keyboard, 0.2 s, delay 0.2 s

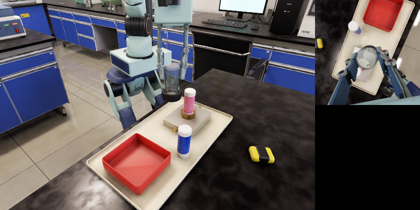R 39 230 516, -1 95 -32, -100 1 5, 43. Camera 445, -1 55 83, 100 1 0

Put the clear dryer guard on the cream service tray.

> a14 f37 s10 e2 x9
